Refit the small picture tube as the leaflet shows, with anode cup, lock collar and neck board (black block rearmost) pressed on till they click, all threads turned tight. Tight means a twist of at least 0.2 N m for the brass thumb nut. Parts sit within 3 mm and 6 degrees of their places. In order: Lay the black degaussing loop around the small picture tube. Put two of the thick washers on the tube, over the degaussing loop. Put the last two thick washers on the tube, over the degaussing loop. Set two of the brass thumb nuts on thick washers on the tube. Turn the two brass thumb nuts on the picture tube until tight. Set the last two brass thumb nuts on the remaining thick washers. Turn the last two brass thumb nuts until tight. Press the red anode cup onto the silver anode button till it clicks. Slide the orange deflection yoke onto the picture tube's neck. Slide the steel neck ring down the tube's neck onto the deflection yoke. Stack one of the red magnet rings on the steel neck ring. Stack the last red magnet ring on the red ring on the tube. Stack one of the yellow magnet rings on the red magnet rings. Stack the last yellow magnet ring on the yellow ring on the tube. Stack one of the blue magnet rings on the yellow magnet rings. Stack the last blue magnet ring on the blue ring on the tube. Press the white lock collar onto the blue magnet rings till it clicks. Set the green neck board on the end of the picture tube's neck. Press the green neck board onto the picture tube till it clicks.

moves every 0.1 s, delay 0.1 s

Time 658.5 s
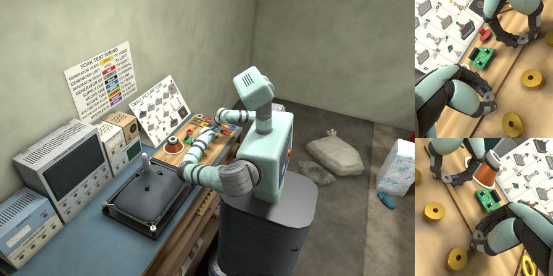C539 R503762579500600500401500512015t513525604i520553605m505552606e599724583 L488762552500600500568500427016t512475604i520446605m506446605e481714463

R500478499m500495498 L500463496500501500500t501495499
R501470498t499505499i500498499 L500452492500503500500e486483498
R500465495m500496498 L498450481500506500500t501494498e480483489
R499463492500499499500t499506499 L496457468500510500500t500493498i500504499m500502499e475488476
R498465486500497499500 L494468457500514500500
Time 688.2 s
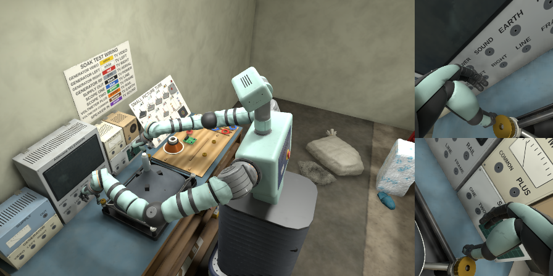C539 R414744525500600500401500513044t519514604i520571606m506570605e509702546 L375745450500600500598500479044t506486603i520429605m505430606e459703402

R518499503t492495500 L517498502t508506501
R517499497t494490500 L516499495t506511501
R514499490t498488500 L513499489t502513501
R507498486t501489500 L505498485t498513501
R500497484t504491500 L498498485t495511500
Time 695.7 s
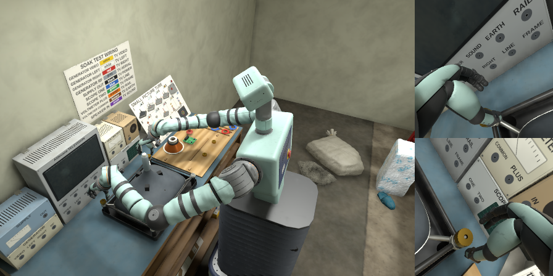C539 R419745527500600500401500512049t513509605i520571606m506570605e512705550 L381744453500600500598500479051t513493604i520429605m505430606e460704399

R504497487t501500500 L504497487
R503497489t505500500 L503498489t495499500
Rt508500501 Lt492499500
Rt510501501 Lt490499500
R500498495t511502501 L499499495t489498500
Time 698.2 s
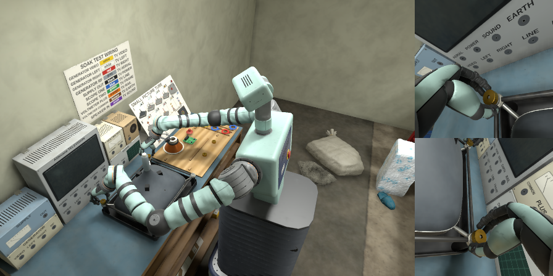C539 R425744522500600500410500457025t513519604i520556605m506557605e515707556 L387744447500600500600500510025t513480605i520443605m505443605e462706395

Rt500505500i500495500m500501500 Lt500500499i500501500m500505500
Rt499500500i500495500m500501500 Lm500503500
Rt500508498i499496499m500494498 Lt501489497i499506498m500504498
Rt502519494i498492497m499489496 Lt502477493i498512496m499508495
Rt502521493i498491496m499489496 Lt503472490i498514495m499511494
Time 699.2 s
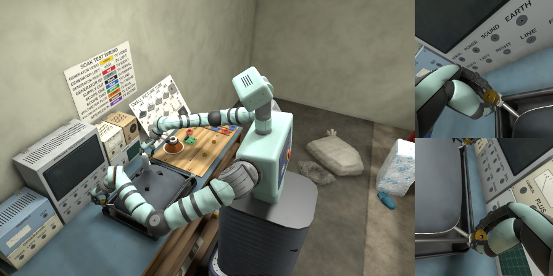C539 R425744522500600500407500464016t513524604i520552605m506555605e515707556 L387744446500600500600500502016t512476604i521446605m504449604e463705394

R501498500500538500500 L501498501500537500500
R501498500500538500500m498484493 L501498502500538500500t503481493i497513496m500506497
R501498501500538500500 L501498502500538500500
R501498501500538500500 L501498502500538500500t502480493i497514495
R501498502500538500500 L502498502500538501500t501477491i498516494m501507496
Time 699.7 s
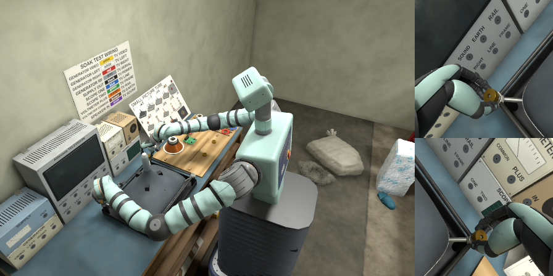C539 R425744521500600500405500532016t511524604i520551605m506555606e514709551 L386744446501600500578499437016t515476604i520445606m504450604e464703389

R502498501500532501500t506528488 L502497502501532501500t499479493i499514495m501505498
R502498501501517501500 L503497502500518500500t499477491i499516494m500506497
Rt510528488i497488495 Lt499474490i498517494m500507497
R503498502500501500500 Lt500473488m500508496
hold
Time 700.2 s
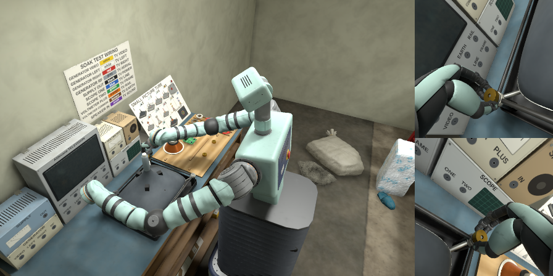C539 R425744521500600500423499564016t509524604i520550605m505555606e510709541 L386744447500600500550500413015t514476604i520446605m505451604e462703394

Rt507518494i498493497m499490496 Lt500483495i498511497m500505498
Rt500503499i500499499m500498499 Lt500497500i500502500m499501500
Rt499499500i500501500m500501500 Lt500501500i500499500m499499500
Rt499499500i500501500m500502500 Lt500501500i500499500m500498500
Rt500498500i499502500m500502500 Lt500501499i500498499m500498499
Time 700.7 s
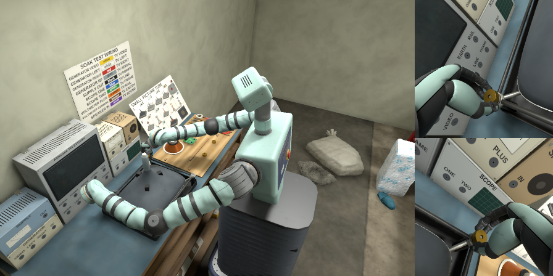C539 R425744522500600500424499564020t508522604i521552605m505557606e510709541 L386744447500600500550500413020t514479605i520444606m504449604e462703394

Rt500498500i499502500m500502500 L502499500t500501500i500497500m500498500
Rt502494500i500508500m500506500 Lt500506500i500493500m500491500
Rt503495501i499510500m500504500 Lt499507500i500494500m501489501
Rt504496501 Lt499505500i500496500m501492501
Rt503499500i499503500 Lt499501500
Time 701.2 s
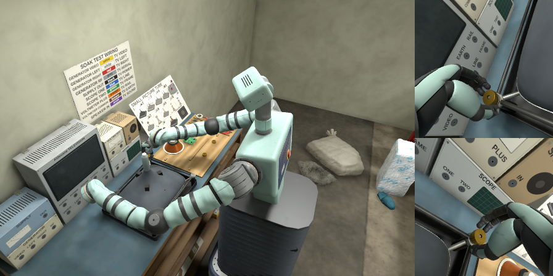C539 R425744522500600500424500565033t510516605i520562605m505562606e510709540 L386744447500600500550500413034t513485604i520438605m505438605e462703394

hold
hold
R502498500500492500500 L502497500500492500500
R502498500500473500500e506499524 L502498500500473500500
R503498501500457500500 L503498500499457500500
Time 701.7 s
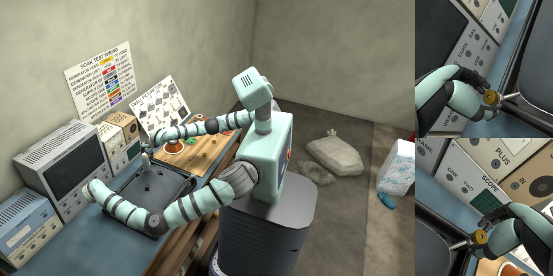C539 R425744521500600501413500550033t512516604i520562605m505562606e512709545 L386744447500600500565499424034t513484605i520437606m505438605e463703391

R503498501499448500500 L504497501500449500500
R503498501499446500500 L503498501500447501500
R502498502499449500500 L501499500500449501500
R501498502499459500500 L501498500500458501500
R501497501499478501500 L501497501500478500500
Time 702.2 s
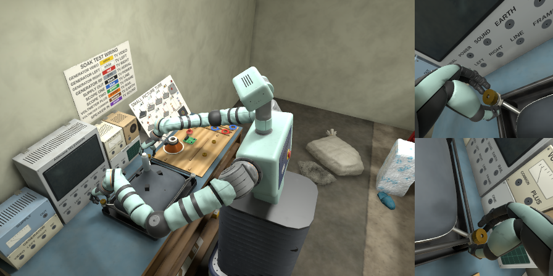C539 R426744522500600501408501461033t512516604i520562605m505562606e515707557 L387744447500600500600500505034t513484605i520437606m506438605e462703393

L502498500500494500500
hold
hold
Rt500504500i500496500m500494499 Lt500495500i500506500m500504500
R501499500t500505500i500495500 L501498501t500494500m500505500
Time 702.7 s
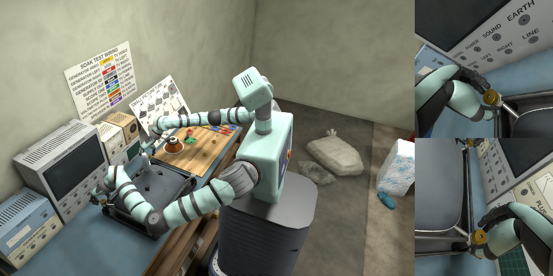C539 R426744522500600500410500456032t512517604i520562605m505561606e515706557 L387744446500600500599500510032t513483605i520438606m505438605e462703394

Rm500494499 Li500506500m500505500
Rt500504500i500495500m500495500 Lt500495500i499507500m500505500
Rt500504500i500495500m500496500 Lt500501500i500506500m500505500
Ri500495500m500501500 Lt500501500m500505500
Rt500499500i500495500 Li500501499m500505500
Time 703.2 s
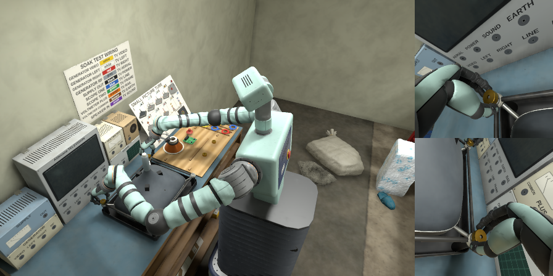C539 R425744522500600500410500456020t512522605i520554605m505556606e515706557 L386744447500600500599500510022t513480605i521446606m506447605e462703394

Ri500495500 Lm500503500
Rt501509498i500496499m500494499 Lt501489498i498508498m500504498
R502498501t502519495i499492497m500490497 Lt502478493i498514496m499509495
Rt502516496i499494497m500492497 Lt503469488i497518494m499513493
Rt501515495i498493497m500492497 Lt502476492i497515495m499510495
Rt502518494i498492497m499491496 Lt503481494i497513496m500508497
Rt502520493i498491497m499490496
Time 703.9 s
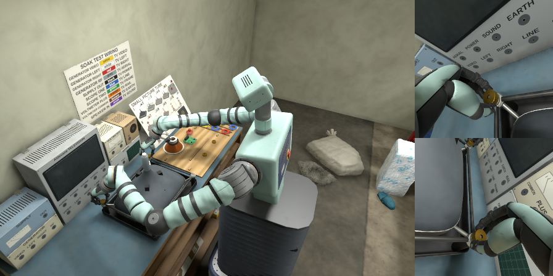C539 R425744522500600500410500456017t513524604i520552605m506555605e515707557 L386744446500600500600500510016t511477604i520447606m505449604e462703394

R501498501500505500500t502521492i498490496m499489495 L502498501500506500500t505481494i498514495
R501498501500518500500t502524491i498489496m500488495 L502498501500520500500
R501498501500529500500t503526489i498488495m500486494 L501498501500532500500t505480493m499509496
R501498501500533500500t505527489 L501498501500537500500t503477491i497516494m499510495
R501498502500534500500 L502498502500539500500t501474490i496518493
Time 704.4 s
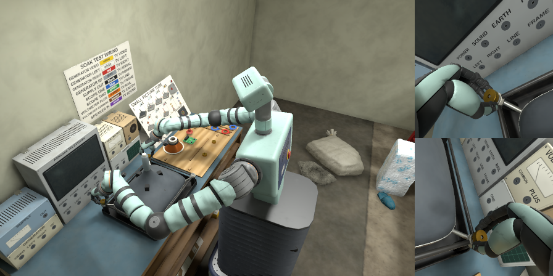C539 R425744521500600500400500491016t508524604i520550604m507556605e515708556 L386744446500600500595500469016t516476604i521446606m505451604e463702389

R501498502500534501500t509527489m498484493 L502497502500538500500t499473489i496519492
R501498502500534501500 L502497502501538500500t498474489i497520492
R501498503500534500500 L502497502501539500500t497474489i498521492
R502498503500529500500t513528489i498491497 L502497503500533500500
R502497503501516500500 L503497503500518501500t495475489m500506497
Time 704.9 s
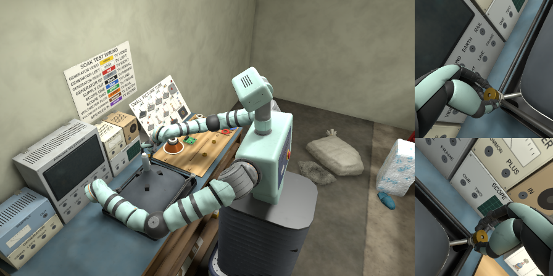C539 R425744521500600500413500549015t505525603i521549604m506556605e512709546 L385744446500600500554500416014t518476604i522445606m504453603e462702392

Rt516527489
Lt494474489m500504498
Rt517528488i497491496m498483492
Rt511517495i498494498m498489496 Lt496484495i496513496m500503499
Rt501503500i500499500m500498500 Lt500497500i499502500m500501500
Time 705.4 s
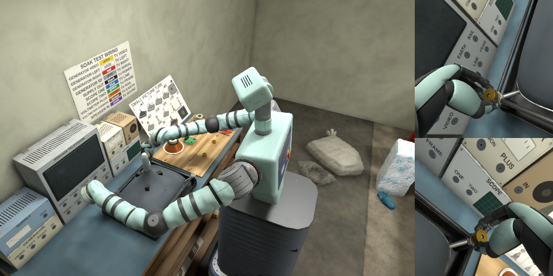C539 R425744521500600500415500553015t506525603i521549604m506556605e511709545 L386744447499600501550501413014t517476604i523446606m504452604e462702393

Rt499499500i500501500m501501500 Lt500501500i500499500m500499500
Rt500499500i500501500m501502500 Lt500501500i500499500
Rt500498500i499502500m500502500 Lt500501499i500498499m500498499
Rt500498500i499502500m500503500 Lt500502500i500497500m500497500
Rt503493500i499509500m500507500 Lt498506499i499492499m501490500
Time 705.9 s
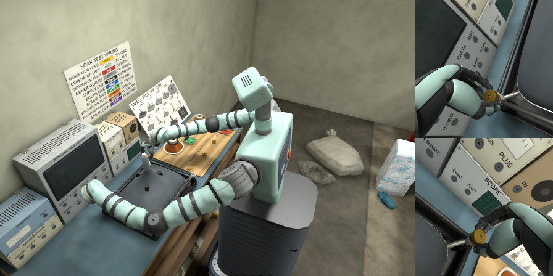C539 R425744522500600501415500553021t505522604i522552605m506558606e511708545 L386744447499600500550501413020t518479604i523444606m503450604e461702393

R502499499t505494500i499511499m500505499 Lt496507500m501487501
Rt506496501i499509500m499502500 Lt495505500i498496499m502488501
Rt505499501i499503501 Lt497501501m501495501
L502498500500492500500
Ri500499500 L502498500499473499500t499498500i499501500
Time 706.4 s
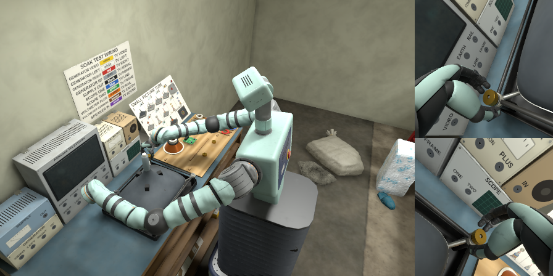C539 R425744522500600500415500553034t511516605i520563606m506562606e511708545 L386744447500600500551501414036t514485604i521437605m505437605e461702393

Rt501500500 L502498499499457499500e505500487
L503498500500449500500
L503498501500447501500
L502498501500449501500
L502497501500459501500
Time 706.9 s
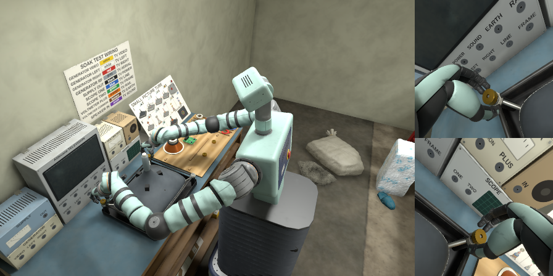C539 R425744522500600500415500553033t512516605i520562605m505562606e511709545 L387744447501600500598499481033t513483604i520438605m505437605e463701389

L501497501499478501500
hold
L502498500
hold
hold
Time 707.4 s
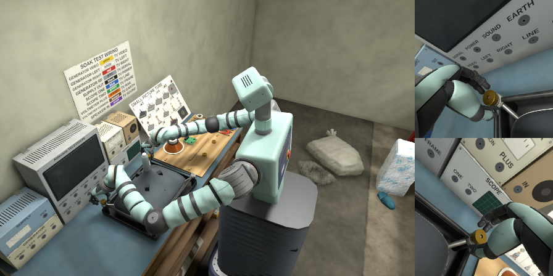C539 R425744522500600500415500553033t512516605i520562605m505562606e511709545 L387744447500600500599500510033t513483604i520438605m505437605e461703394

Lt500499500i500501500m500501500
Lt500496500i500504500m500505500
hold
Lt500496500i500504500m500505500
Lt500496500i500504500m500505500
Lt500496500i500504500m500504500
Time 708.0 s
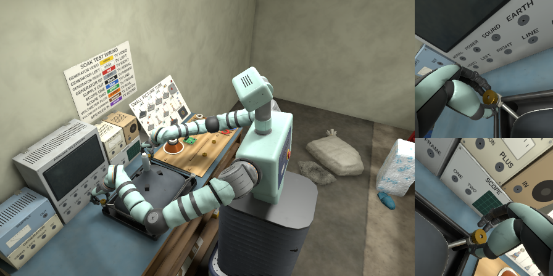C539 R425744522500600500415500553033t512516605i520562605m505562606e511709545 L387744447500600500599500510024t513479604i520443605m505443605e461703394

Lt500496500i500504500m500505500
Lt500501500i500505500m500505500
Li500499500m500505500
Lt500491498i499504499m500503499
Lt502479493i498509497m500506496
Lt502474491i498512496m500509495
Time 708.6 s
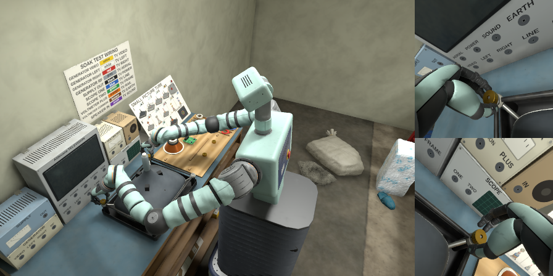C539 R425744522500600500415500553033t512516605i520562605m505562606e511709545 L387744447500600500599500510018t513477604i520446605m505448605e461703394

Lt502479493i499510497m500508496
hold
L501497500500501500500t503479493i498511496m499509496
L501498501500511500500
L501498501500524500500t503478492
L501497500500532500500t502477491i499512496
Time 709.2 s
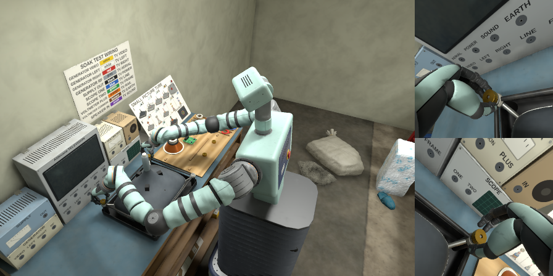C539 R425744522500600500415500553033t512516605i520562605m505562606e511709545 L387744447500600500600500503017t513476604i520446605m505449604e462702393

L501498501501533500500t500474490i499514496m500509496
L501498502501533500500t498472489i499516495m500509496
L501497502500534500500t496472488i498517494
L501497502500534500500t494473488
L501497503500533501500t491474488
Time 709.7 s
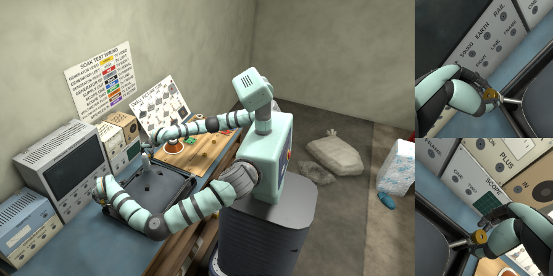C539 R425744521500600501415500553033t512516605i520562605m505562606e511709545 L386744446500600500580499440013t523474604i521445606m504452604e463701388

L502497503501523501500
Lt486474489i497518494m501504498
hold
Lt483474488i498518493
Lt490477491i499516495m501503498
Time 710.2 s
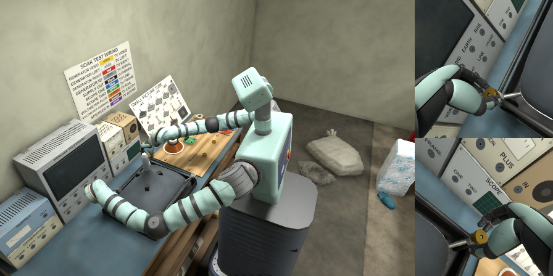C539 R425744522500600500415500553033t512516605i520562605m505562606e511709545 L386744446500600501562501422012t525473603i519444606m504454603e462701390

R502498501 Lt495491498i500507498m500501499
Lt500501500i499500500m500499500
Li499499500
Lt499502500i499498500m500497500
Lt498502500i500497500m500496500
Lt497504500i500495500m500493501
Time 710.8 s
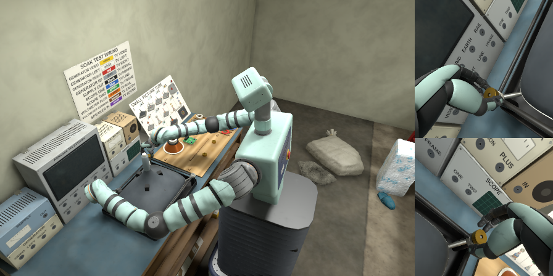C539 R425744522500600500415500553033t512516605i520562605m505562606e511709545 L386744446500600501562501421016t527476603i519442606m504454603e462701390

Lt493509501i500493500m501483502
Lt490510501i500497500m501480502
Lt490505501m502487501
Lt493501500m501497500
hold
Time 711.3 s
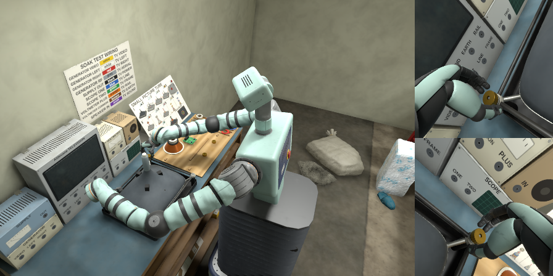C539 R425744522500600500415500553033t512516605i520562605m505562606e511709545 L386744447500600501561501421036t515485605i519437606m505435605e462701390

L501497500t498499500m500503500
R502493500 L502486501499500500500
R502486501 L504473500i501501499
R504478502 L517470493500504500500
R506472503500499500500e498490506 L534475487500508500500
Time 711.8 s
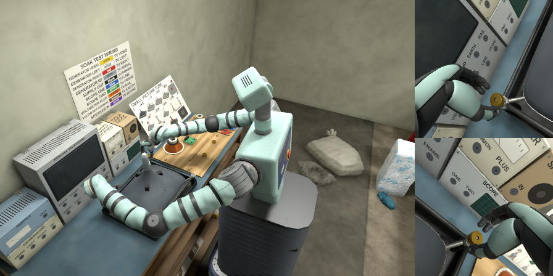C539 R425739522500600500415500553033t512516605i520562605m505562606e511707545 L389735446500600500560500420033t513484605i520438605m505438605e463698386

R514475507500496500500e504496515 L546484481500511500500
R523483512500493500500e512505523 L551492479500513499500
R528490517500492500500e517511528 L553497479500513499500
R529494519500491500500 L553498480500513499500
R530497518500491499500 L553498481500513498500
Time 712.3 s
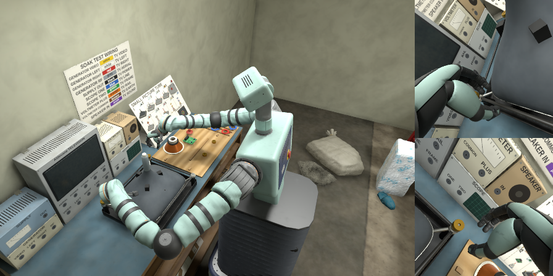C539 R437731528499600501409499542033t512516605i520562605m505562606e518711558 L415731435498600500540501408033t513484605i520438605m505438605e477692364

R530497518500491499500 L554498483500513498500
R530498518500491499500 L555498490500513498500
R531499518500491499500 L556498499500513498500
R531499519499491499500 L554498511500513499500
R530500519499491499500 L551498523500511499500
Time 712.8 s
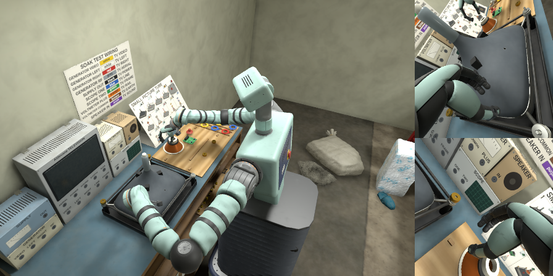C539 R451730537499600501404499528033t512516605i520562605m505562606e529715569 L441731431499600500520500402033t513484605i520438605m505438605e489682352

R530500518500491499500 L544499533500509499500
R530501518500491500500 L537499540500507499500
R529502518500491500500 L532498546500506499500e472529523
R530502518500491499500 L529498549500505499500e467535533
R530502518500491499500 L527498550501504499500
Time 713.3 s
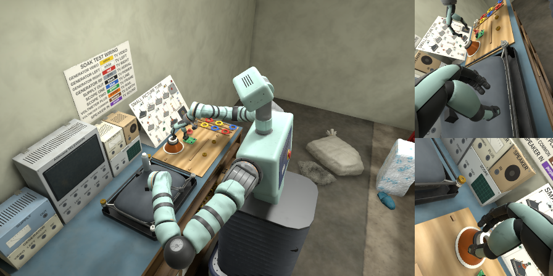C539 R469731548499600501400499509033t512516605i520562605m505562606e549717583 L464731455500600499505499400033t513484605i520438605m505438605e480691361

R530503518500491499500 L527498550501504500500
R530503518499491499500 L527499550
R530503518499491500500 L525500550
R530504517500491500500 L524502551501498500500e478524559
R530505517500491499500 L523503551501496500500e484523561
